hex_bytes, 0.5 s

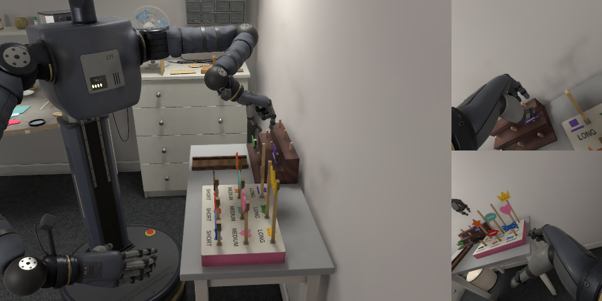R -230 593 642, 30 46 84, 95 -8 -29, 96, tips 15 -12 123, 21 106 124, 4 106 125, -13 107 122, -28 104 102. L 122 467 1067, 27 96 1, -96 27 -5, 12, tips 15 -28 124, 15 -66 125, 7 -44 74, -10 -40 66, -22 -39 60. Base. Camera 719, 0 46 89, 100 1 0

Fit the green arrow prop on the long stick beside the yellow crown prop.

8008008008008008000008008008008008008008008008008008008008008008002717BAA3685280180BE1B800800800800800800800800800800800800800800800800800800
